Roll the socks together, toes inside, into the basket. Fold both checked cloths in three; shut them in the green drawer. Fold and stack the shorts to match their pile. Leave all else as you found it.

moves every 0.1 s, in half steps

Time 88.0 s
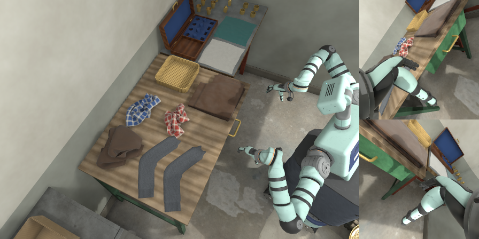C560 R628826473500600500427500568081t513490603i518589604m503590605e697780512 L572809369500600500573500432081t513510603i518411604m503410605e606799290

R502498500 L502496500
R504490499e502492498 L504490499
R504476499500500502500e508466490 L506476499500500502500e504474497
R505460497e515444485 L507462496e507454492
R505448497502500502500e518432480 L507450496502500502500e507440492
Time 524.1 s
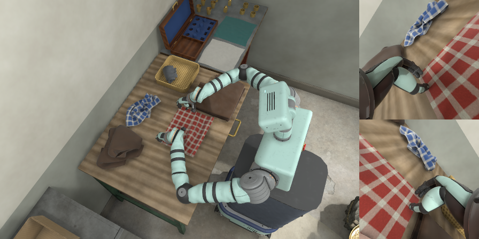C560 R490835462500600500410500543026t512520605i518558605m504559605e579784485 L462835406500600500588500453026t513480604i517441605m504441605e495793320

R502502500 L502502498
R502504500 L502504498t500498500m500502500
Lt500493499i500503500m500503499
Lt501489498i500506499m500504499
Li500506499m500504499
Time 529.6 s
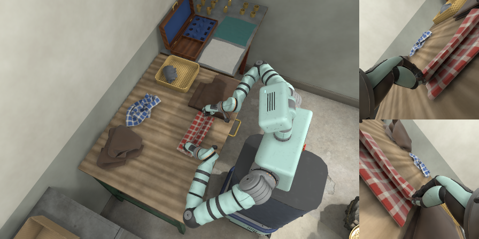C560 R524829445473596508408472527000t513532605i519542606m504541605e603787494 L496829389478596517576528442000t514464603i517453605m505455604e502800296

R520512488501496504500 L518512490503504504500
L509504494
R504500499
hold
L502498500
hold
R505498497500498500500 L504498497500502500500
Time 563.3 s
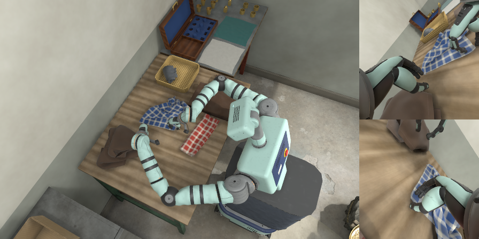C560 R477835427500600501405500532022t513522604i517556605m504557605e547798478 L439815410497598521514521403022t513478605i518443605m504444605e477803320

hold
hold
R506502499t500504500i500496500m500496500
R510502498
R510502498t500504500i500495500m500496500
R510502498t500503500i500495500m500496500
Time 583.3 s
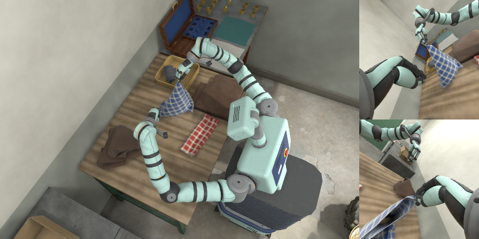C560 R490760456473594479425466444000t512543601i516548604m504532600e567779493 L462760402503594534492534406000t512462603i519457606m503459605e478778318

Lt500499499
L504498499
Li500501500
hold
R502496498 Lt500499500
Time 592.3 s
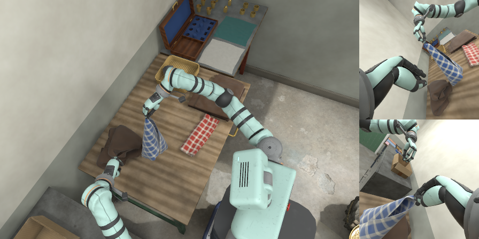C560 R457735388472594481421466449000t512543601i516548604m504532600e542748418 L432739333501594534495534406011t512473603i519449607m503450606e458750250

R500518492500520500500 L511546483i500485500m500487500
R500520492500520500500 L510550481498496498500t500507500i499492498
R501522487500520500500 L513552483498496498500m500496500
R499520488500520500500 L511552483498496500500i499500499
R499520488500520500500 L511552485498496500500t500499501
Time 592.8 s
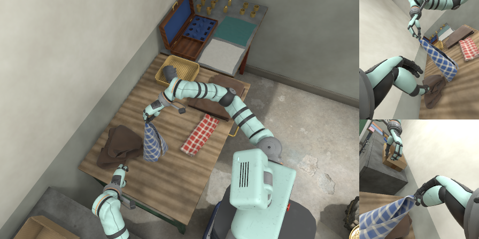C560 R456742386469594487413466465000t512543601i516548604m504532600e545751421 L434754328500595532498532405032t512484604i518439605m503440605e459761241

R497520486500520500500 L512552487498496500500
R497520486500520502500 L512552487498496498500
R497520486500520502500 L512552489498496498500
R499520486500520500500 L514552491498496500500
R499520484500520500500 L515552493
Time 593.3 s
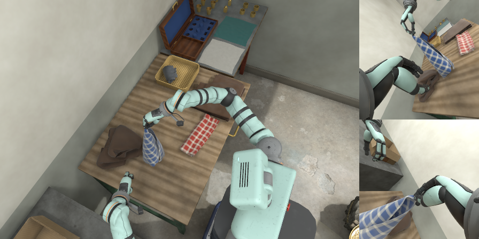C560 R455749382466594493408465483000t512543601i516548604m504532600e546752422 L437769326498595531502531405031t512483605i518439606m503440605e461770233

R496518482500520502500 L513552495498498498500
R494518481500518502500 L513552495496496499500
R494520481500518502500 L513552493
R494520479500518502500 L513552493498498500500
R493520475500518502500 L513554495496498499500
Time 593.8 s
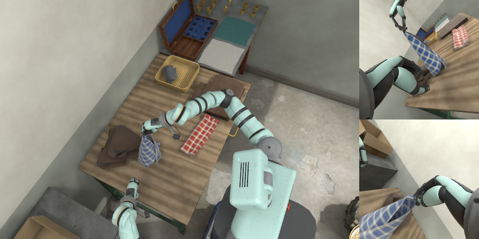C560 R452755377464593500407464500000t512543601i516548604m504532600e544752420 L440785324498596528505528404031t512482605i518439606m503440605e464778228

R493520475500518502500 L513554495496496499500
R491518475500518502500 L511552496
R490518473500518502500 L511552496498498500500
R492518473500516500500t505522486 L511548496496498501500
R493516477500514500500 L509544496496498501500
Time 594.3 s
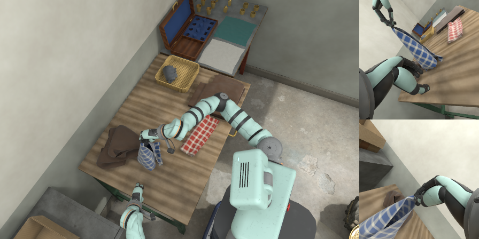C560 R449761370464593506408463515000t512543601i516548604m504532600e537753415 L442800323498597525508525404031t512482605i518439606m503440605e467786224

R494510481500512502500 L510536498498498498500
R497506486500510502500 L508524498
R501502494 L506510499
R502500498
hold
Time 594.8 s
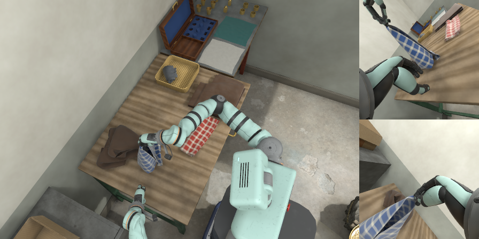C560 R448763368463593508410462520000t512543601i516548604m504532600e534753412 L443805322498597524509525403031t512482605i518439606m503440605e468789223

hold
hold
hold
hold
hold
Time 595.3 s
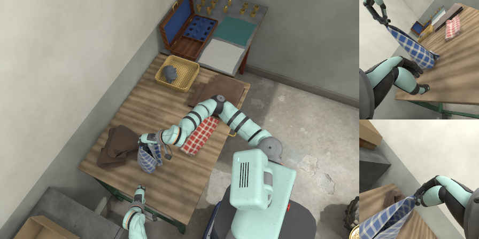C560 R448763368463593508410462520000t512543601i516548604m504532600e534753412 L443805322498597524509525403031t512482605i518439606m503440605e468789223

hold
R505496493500504500500 L509494486
R507494484500508500500 L519492472e511502475
R509492474500512498500 L526490458
R511492467500516498500 L530488449
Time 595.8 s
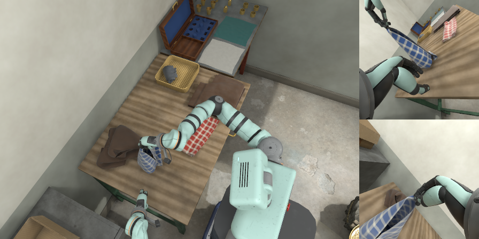C560 R449762364465593510411463527000t512543601i516548604m504532600e531751410 L447804315498597525509525403031t512482605i518439606m503440605e471788217

R515492464500518498500 L532488448
R517494464500520498500 L530488451498500500500
R517496466500520498500 L526488458
R520496467500520498500 L520492469
R522496469500518498500 L514494481
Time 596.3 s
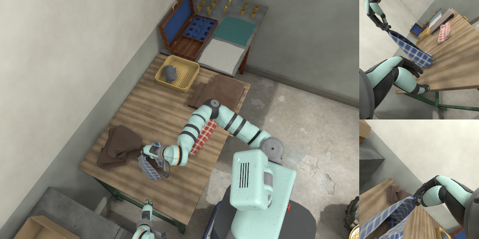C560 R453762354469594516417465543000t512543601i516547604m504532600e526744401 L454802304497597524509524403031t512482605i518439606m503440605e478783205

R526498468500518498500 L510494488
R529508465500516498500
R532520467500512500500
R525528481500508500500
R509534496498506498500
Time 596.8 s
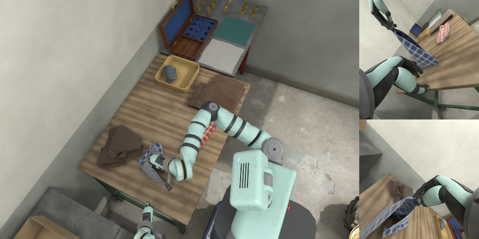C560 R460767347471594520422465553000t512543601i516547604m504532600e523737394 L454802303498597524509524403031t512482605i518439606m503440605e479782203

R498540511
R490540522
R487538527
R485532528500498502500
R485528528
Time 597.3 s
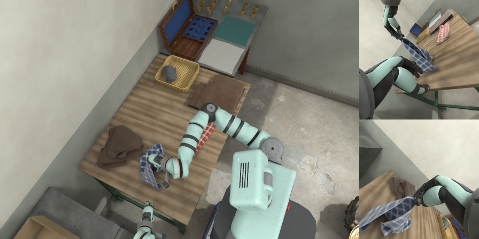C560 R456778353471594519422466553000t512543601i516547604m504532600e523745397 L454802303498597524509524403031t512482605i518439606m503440605e479782203

R485526528502498502500
R482526530502496502500
R480526533500496502500
R479524535
R479522535500498502500
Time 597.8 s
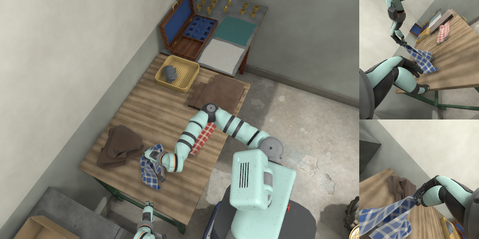C560 R449786361470594519421465551000t512543601i516548604m504532600e524754402 L454802303498597524509524403031t512482605i518439606m503440605e479782203

R477518538501496504500
R475516538
R475514538500498502500
R477510536500496502500
R482506530
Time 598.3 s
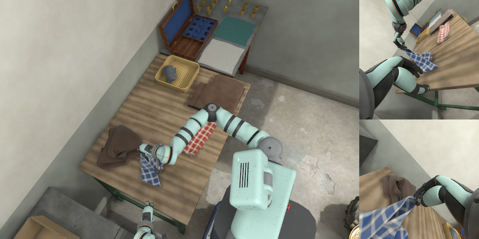C560 R441791371469593519420463548000t512543601i516548604m504532600e527759406 L454802303498597524509524403031t512482605i518439606m503440605e479782203

R487502523
R494498511500500502500
hold
hold
hold
L507502513500496500500
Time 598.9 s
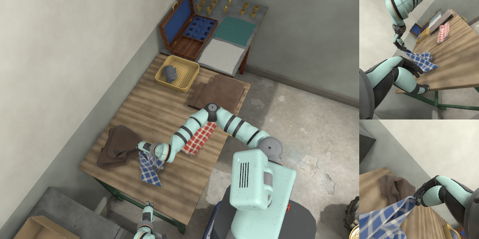C560 R440792373468593519420463548000t512543601i516548604m504532600e527760406 L454802303498597524509524403031t512482605i518439606m503440605e479782203

L510508529498492500500
L515514542496490499500
L517520550496488499500
L518526556494484499500e475534556
L521530559494484499500
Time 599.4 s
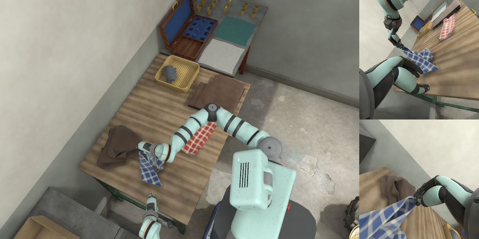C560 R440792373468593519420463548000t512543601i516548604m504532600e527760406 L457808314497598519519520404031t512482605i518439606m503440605e473787213

L521532559494484501500
L520534557496482501500
L517534554496482499500
L514532546496484499500
L512528536498486500500
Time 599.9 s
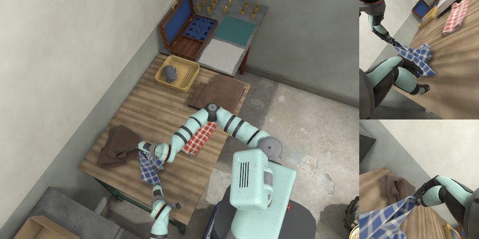C560 R440792374468593519420463548000t512543601i516548604m504532600e527760406 L461818329495599514535515407031t512482605i518439606m503440605e469796230

L512520526498490500500
L507510513
hold
hold
hold
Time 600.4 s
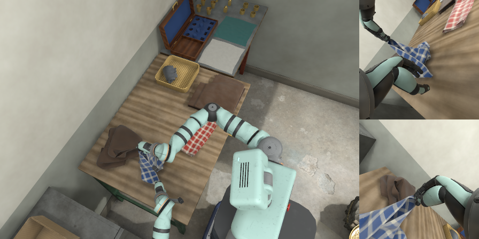C560 R440792374468593519420463548000t512543601i516548604m504532600e527760406 L462821333494599513539514409031t512482605i518439606m503440605e469799234

L500496502500504500500t500503500i500497500m500497500
L499496506500510500500
L499498513498516500500t500502500
L497500515496520501500
L497500515496524499500
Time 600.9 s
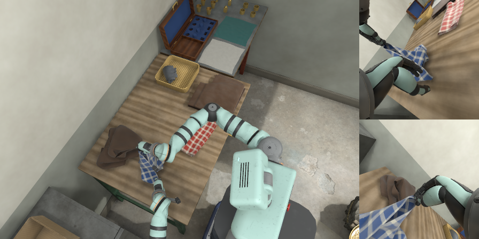C560 R440792374468593519420463548000t512543601i516548604m504532600e527760406 L461821335496599511526512404036t512485605i518436606m503437605e468798236

L495502515498526498500
L495502515498526500500
L497502515496526501500
L497502515496526501500
L499504513496524499500
